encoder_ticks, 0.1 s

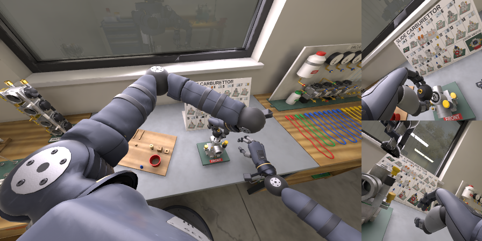R joints 46 43 -85 98 -61 -24 129, 566 -48 73, 50 51 -70, 63 34 70, 23, tips 15 28 124, 24 66 125, 6 66 126, -10 40 66, -21 39 60. L joints 89 18 -96 108 64 -114 139, 484 75 189, 0 1 -100, -61 -79 0, 38, tips 15 -19 124, 24 -72 125, 6 -72 125, -10 -42 56, -22 -42 51. Torso joints 723. Base. Head 32 48. Camera 117 41 633, 56 36 -74, 54 -84 0
2573,2540,1079,3168,1351,1770,3517,23,15,28,124,24,66,125,6,66,126,-10,40,66,-21,39,60,3062,2255,955,3277,2774,756,3625,38,15,-19,124,24,-72,125,6,-72,125,-10,-42,56,-22,-42,51,723,0,0,2048,2417,2594

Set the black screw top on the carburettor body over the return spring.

2575,2541,1078,3170,1354,1770,3514,23,14,28,124,23,66,125,5,66,126,-10,40,66,-22,39,60,3086,2226,889,3255,2800,815,3668,23,17,-41,119,23,-60,123,6,-62,122,-10,-43,56,-21,-41,51,722,0,0,2048,2417,2594
